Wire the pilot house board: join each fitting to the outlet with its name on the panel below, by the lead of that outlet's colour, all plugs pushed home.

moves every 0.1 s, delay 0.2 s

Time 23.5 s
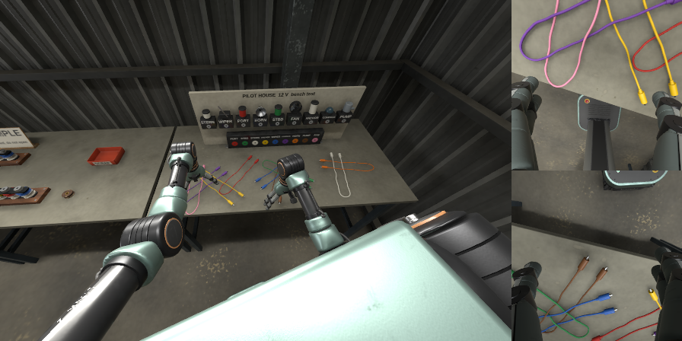C552 R526669340500600500407500462126t500425646i512574647m488574647e557631269 L433669355500600500593500538126t500575645i512426647m488426647e442598276 E479552

R500499499 L500499498
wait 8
R501500501500501500500t500501500i500499500m500499500 L498499496
R509504511501506500500t500509500i500491500m500491500 L491499486500498498500
R518510524502513500500t500512500i500488500m500488500 L484499473500495497500
R525514534504525501500t500511499i500489499m500489499 L480499462500494497500
R529516539505537501500t500508499i500490499m500490499 L477499455500494497500
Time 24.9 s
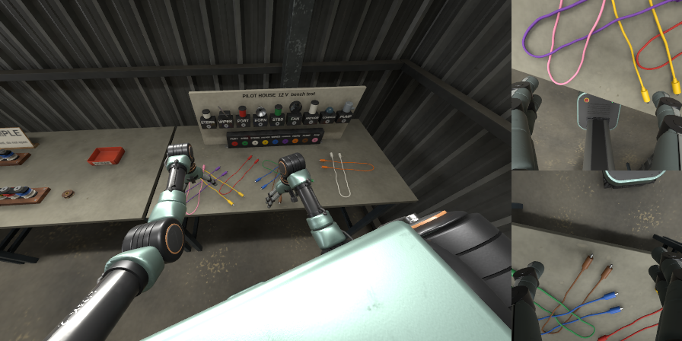C552 R529670343500600501405500468120t500431646i512567647m488567647e559631271 L431669351502600500592498540126t500575645i512426647m488426647e442601274 E479552

R529516539506542500500t500506500i500489500m500489500 L478499448500495497500
R528516538506544499500t500506500i500488500m500488500 L477499440500496498500
R526515536506542498500t500506500i500488499m500488499 L480499435500497499500
R526514536505539497500t500507500i500488494m500488494 L482500430500498500500
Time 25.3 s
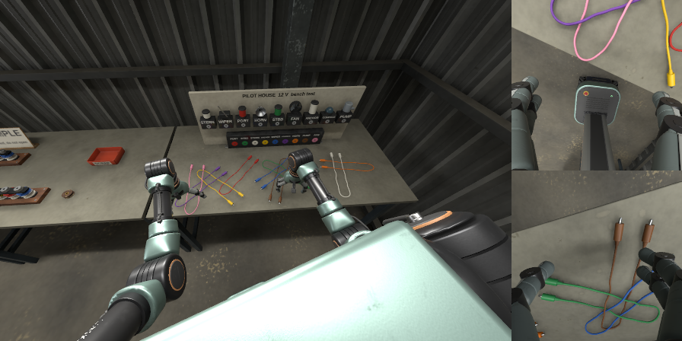C552 R540678360502600507402500521095t500442646i512553647m488553647e567627281 L422668331506600501588494547126t500575645i512426647m488426647e442617257 E479552

R523512533504531498500t500508500i500487488m500487488 L486500426499499501500
R519510526503521498500t500509499i500487486m500487486 L490500424499501502500
R510505513502510499500t500509495i500489490m500489490 L496499425499503502500
R503500502t500509491i500490495m500490495 L501499428500505502500
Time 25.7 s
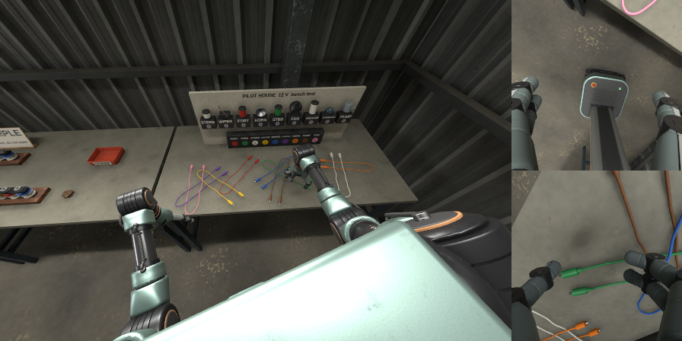C552 R551684376509599510426500567068t500451646i512536638m488536638e567622292 L416669301505600501587495549126t500575645i512426647m488426647e442629233 E479552

Rt500510489i500491499m500491499 L505500431500506502500
Rt500512489i500495500m500495500 L509500435499507501500
Rt500510493i500496500m500496500 L512500442499508501500
Rt500507496 L513500449499508501500
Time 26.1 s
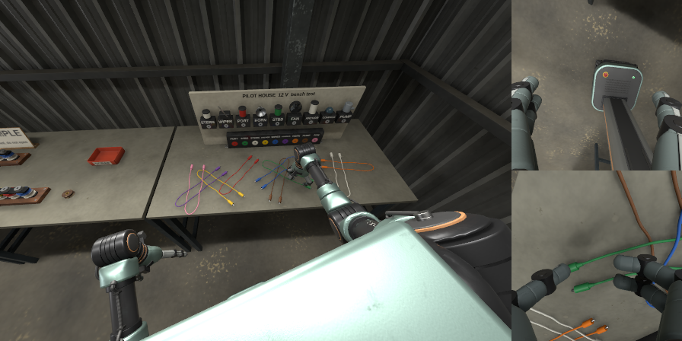C552 R553685378510599510429500570043t500464635i512524631m488524631e566621295 L417669272502600501590498542126t500575645i512426647m488426647e442632203 E479552

Rt500505499 L514498457499508500500
Rt500505500 L513497464499507500500
Rt500505500 L508498478500504500500
Rt500507497i500496498m500496498
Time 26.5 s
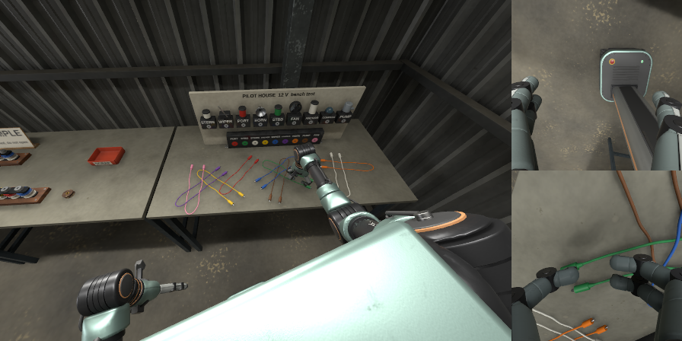C552 R553685378510599510429500570031t500474630i512521631m488521631e566621295 L423668251501600500595499531126t500575645i512426647m488426647e445626179 E479552

Rt500501499i500499499m500499499
Rt500500501i500501500m500501500
Ri500502501m500502501
hold
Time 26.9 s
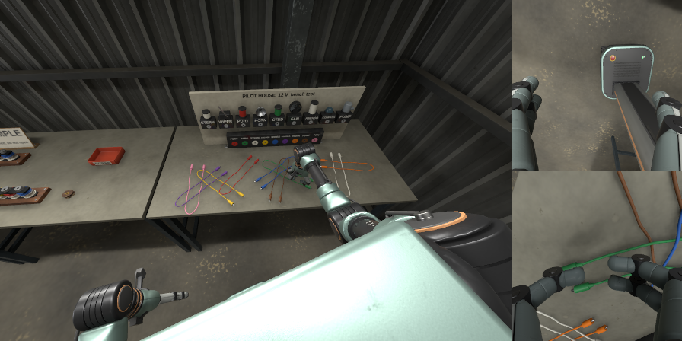C552 R553685378510599510429500570024t500479628i512519630m488519630e566621295 L424668248501600500596499529126t500575645i512426647m488426647e446623173 E479552

L501499497
R500498498 L501499497
R500498498
hold
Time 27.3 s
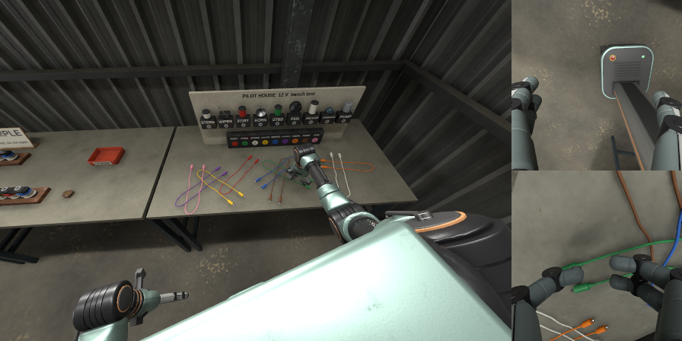C552 R553685378510599511429500570026t500478630i512521630m488521630e566621295 L424668248501600500596499529126t500575645i512426647m488426647e446622172 E479552

hold
E499500
E491503
E482507
E480508
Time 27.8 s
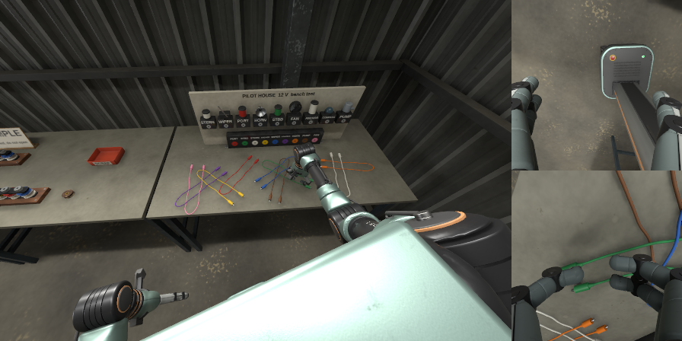C552 R552685378510599511429500570026t500478630i512521630m488521630e566621295 L424668247501600500595499530126t500575645i512426647m488426647e446622172 E478552

hold
hold
hold
hold
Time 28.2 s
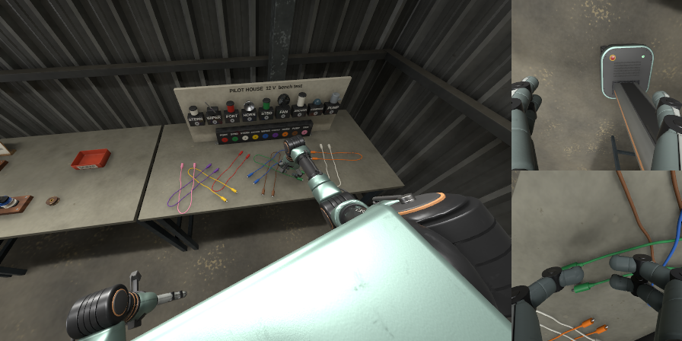C554 R542684382509599511424500565026t500478630i512521630m488521630e561620300 L423667242501600500593499536126t500575645i512426647m488426647e450622169 E474553

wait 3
B503500501
B512502506
B525504512
B537505517
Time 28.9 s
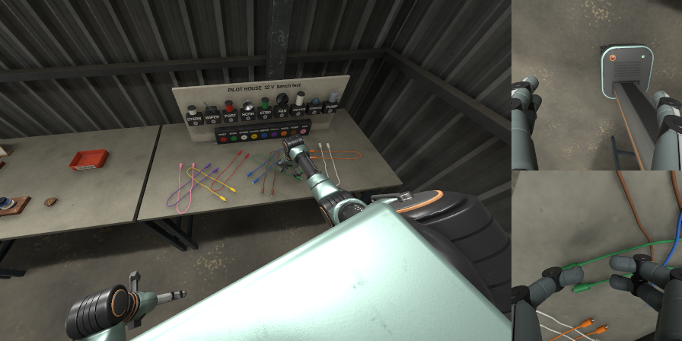C554 R541684382509599511424500564026t500478630i512521630m488521630e560620301 L423667242501600500593499537126t500575645i512426647m488426647e450622169 E474553

B548507522
B555509526
B560510528
B561509528
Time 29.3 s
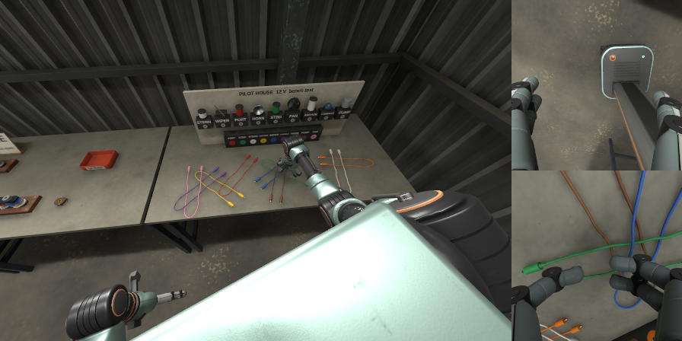C554 R540684383509599512424499564026t500478630i512521630m488521630e559620302 L422667243501600501593499537126t500575645i512426647m488426647e450622171 E474553

B558509527
B554508526
B547507523
B537506518
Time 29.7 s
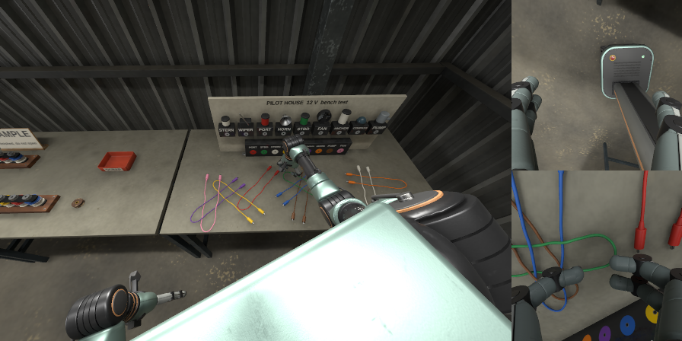C554 R541684382509599511424500564026t500478630i512521630m488521630e561620299 L423667242501600500593499537126t500575645i512426647m488426647e451622168 E474553

B524504512
B511502505
hold
hold
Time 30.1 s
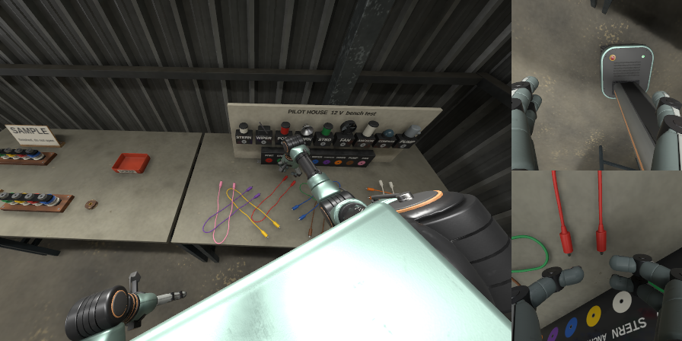C554 R542684381510599511424500565026t500478630i512521630m488521630e562620298 L424667241502600500593499537126t500575645i512426647m488426647e452621166 E474553

hold
hold
hold
hold
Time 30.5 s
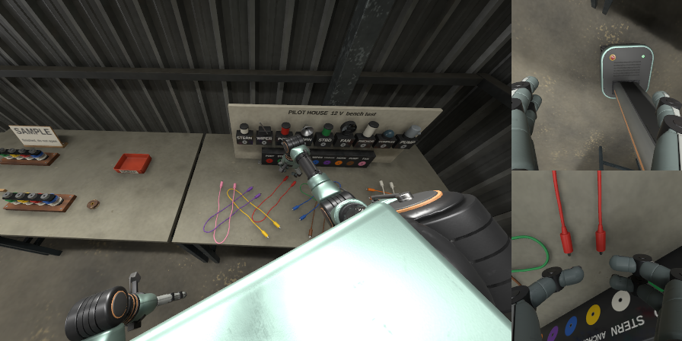C554 R541684383509599512424499565026t500478630i512521630m488521630e560620301 L423667242501600501593499537126t500575645i512426647m488426647e450622169 E474553

hold
hold
hold
R502502500
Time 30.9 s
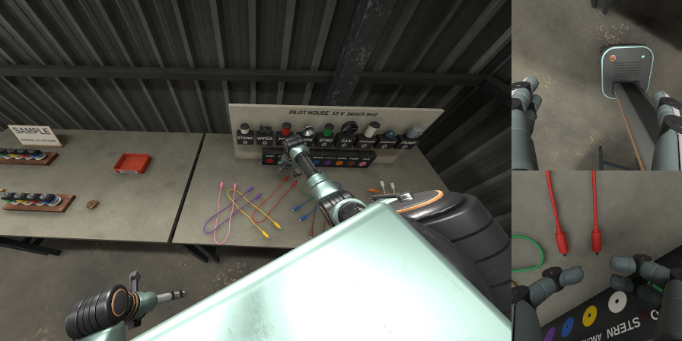C554 R541684382509599511424500564026t500478630i512521630m488521630e561620300 L423667242501600500593499537126t500575645i512426647m488426647e451622168 E474553

R503506502
hold
R501501500
hold
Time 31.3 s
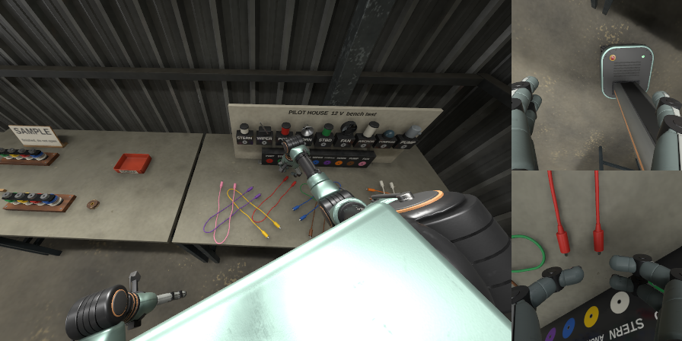C554 R541685383509599511424500565026t500478630i512521630m488521630e560620301 L423667242501600500593499537126t500575645i512426647m488426647e450622169 E474553

hold
R496504496498500502500
R492512493495500504500
R490519493494501506500
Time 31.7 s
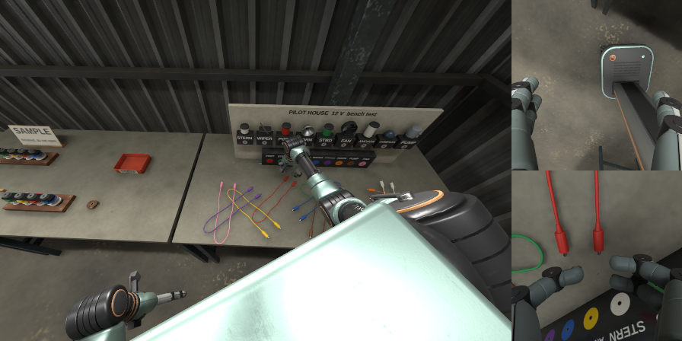C554 R542686383509599511424500565026t500478630i512521630m488521630e561620301 L423667242501600500593499537126t500575645i512426647m488426647e451622169 E474553

R492522493494501506500
R496520495496500503500
R499516498
R500511499
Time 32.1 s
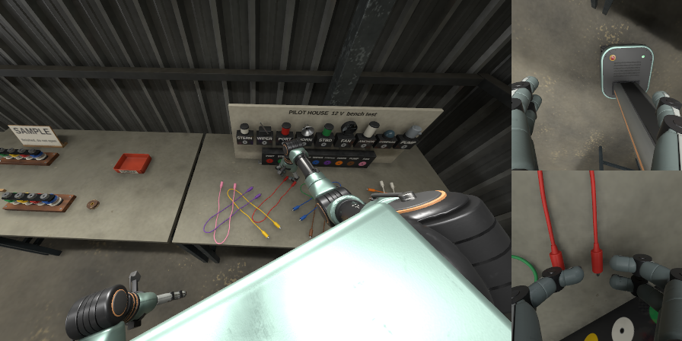C554 R538694380502600503424500565026t500478630i512521630m488521630e558619303 L423667242501600500593499537126t500575645i512426647m488426647e451622169 E474553

R500506499
R500502499
hold
hold
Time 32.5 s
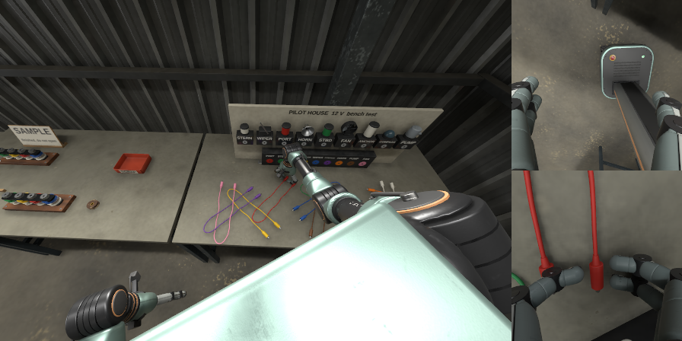C554 R538699380502600502424500565026t500478630i512521630m488521630e555618305 L423667242501600500593499537126t500575645i512426647m488426647e451622169 E474553

Rt500505499i500496500m500496500
Rt500506500i500495500m500495500
Rt500505500i500495500m500495500
Rt500503500i500495500m500495500
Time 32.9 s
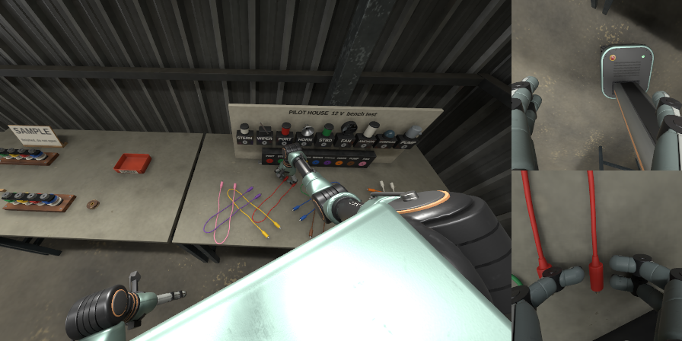C554 R538699380502600502424500565024t500479630i512520630m488520630e555618305 L423667242501600500593499537126t500575645i512426647m488426647e451622169 E474553

Rt500502500i500495500m500495500
Rt500503500i500495500m500495500
Rt500503500i500495500m500495500
Rt500499500i500499500m500499500
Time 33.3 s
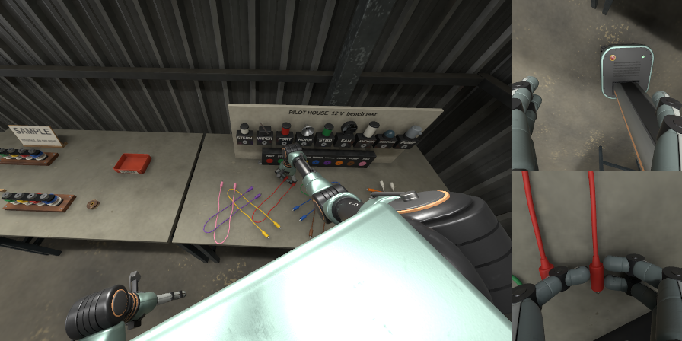C554 R538699380502600502424500565013t500484630i512514631m488514631e555618305 L423667242501600500593499537126t500575645i512426647m488426647e451622169 E474553

Rt500509494i500493496m500493496
Rt500518486i500486490m500486490
Rt500524480i500481486m500481486
R500495499t500522482m500481487
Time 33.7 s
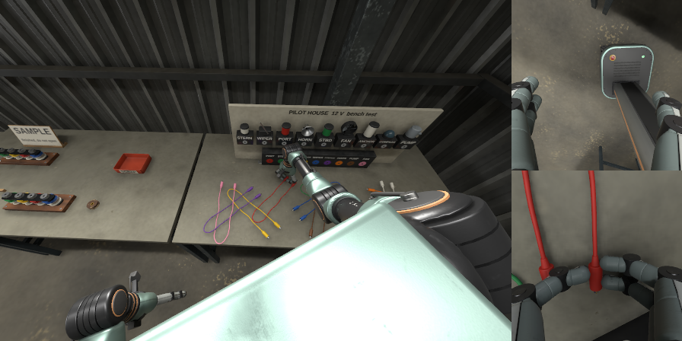C554 R538699380502600502424500565009t500485630i512511631m488511631e555618305 L423667242501600500593499537126t500575645i512426647m488426647e451622169 E474553

R500490499t500523483i500479486m500479487
R500484499
R500480499
R500475499
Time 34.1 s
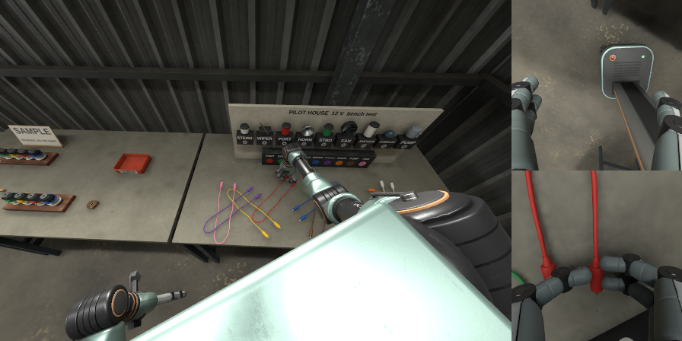C554 R538698380502600502424500565007t500487629i512511631m488511630e556618304 L423667242501600500593499537126t500575645i512426647m488426647e451622169 E474553

R501471499
R501473499
R500477499
R500486499
